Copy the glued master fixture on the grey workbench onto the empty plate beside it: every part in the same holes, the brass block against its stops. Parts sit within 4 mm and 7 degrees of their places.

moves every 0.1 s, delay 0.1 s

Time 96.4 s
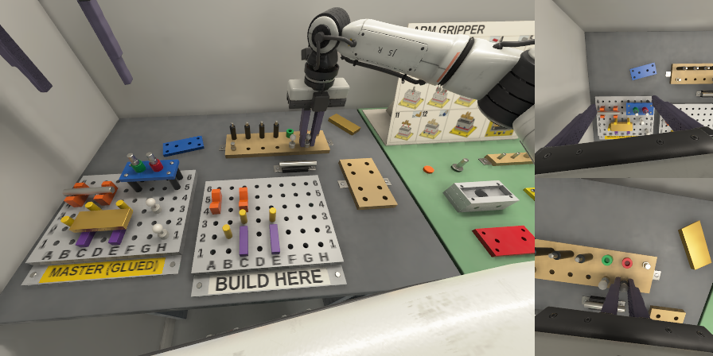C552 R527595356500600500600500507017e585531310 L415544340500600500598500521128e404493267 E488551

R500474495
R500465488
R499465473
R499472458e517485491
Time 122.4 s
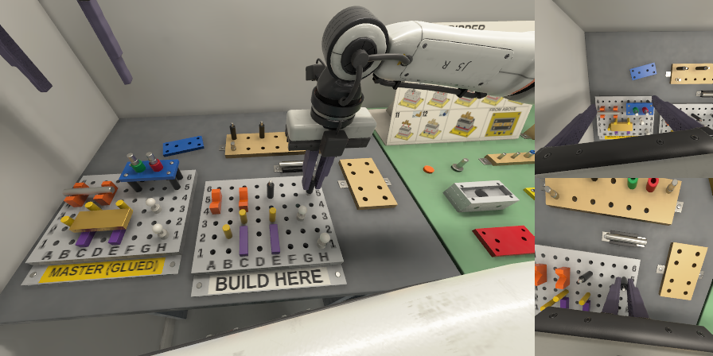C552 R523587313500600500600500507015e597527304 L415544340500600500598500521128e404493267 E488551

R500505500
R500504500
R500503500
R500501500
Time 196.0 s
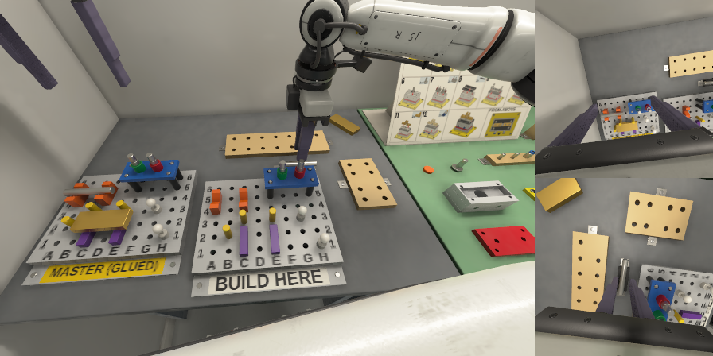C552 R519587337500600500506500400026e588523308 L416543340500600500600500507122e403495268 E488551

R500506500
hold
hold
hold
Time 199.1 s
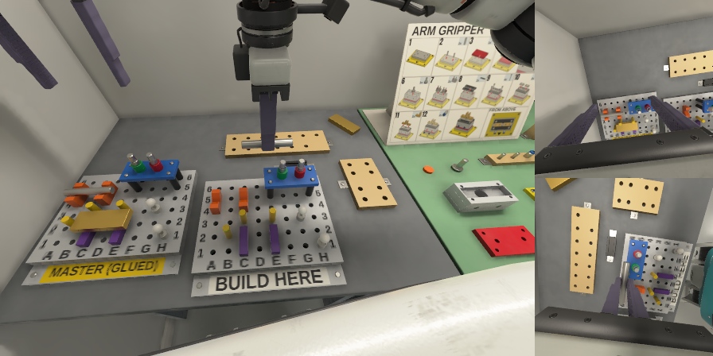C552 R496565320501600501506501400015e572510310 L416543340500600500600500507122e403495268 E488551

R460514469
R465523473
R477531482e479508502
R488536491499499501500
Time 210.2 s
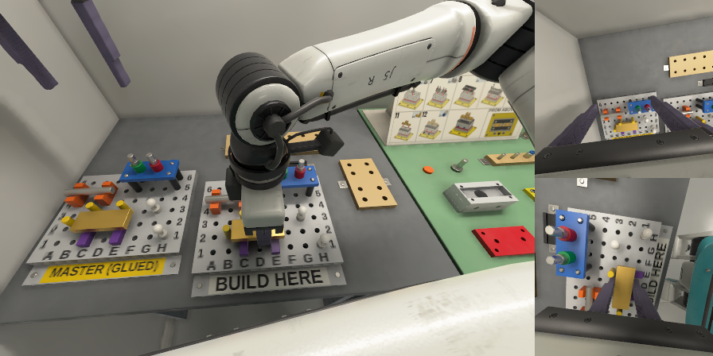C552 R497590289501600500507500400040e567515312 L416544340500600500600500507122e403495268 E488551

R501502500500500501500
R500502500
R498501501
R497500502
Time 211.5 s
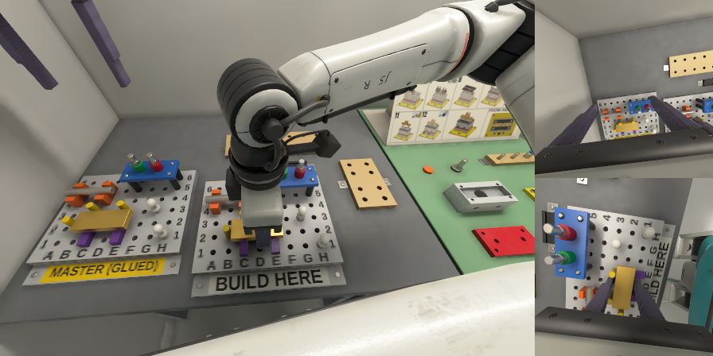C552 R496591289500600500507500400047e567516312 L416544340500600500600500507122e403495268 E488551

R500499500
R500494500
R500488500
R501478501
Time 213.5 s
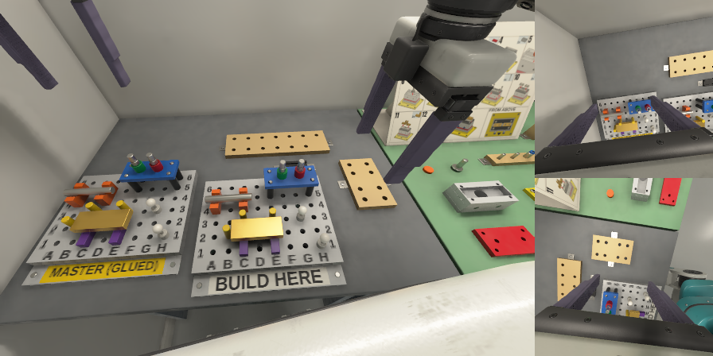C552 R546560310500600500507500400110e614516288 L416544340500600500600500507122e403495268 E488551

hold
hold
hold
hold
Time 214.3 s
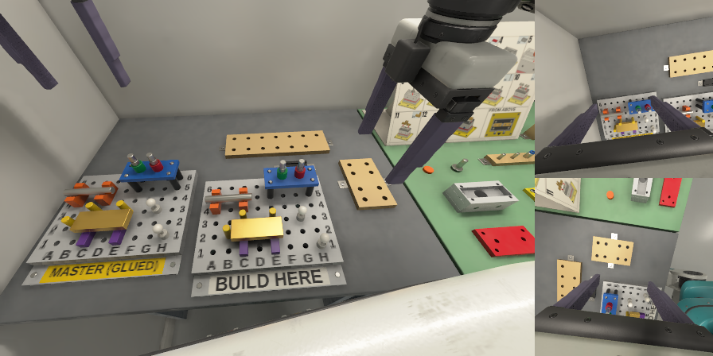C552 R547560310500600500507500400110e614517288 L416543340500600500600500507122e403495268 E488551

done
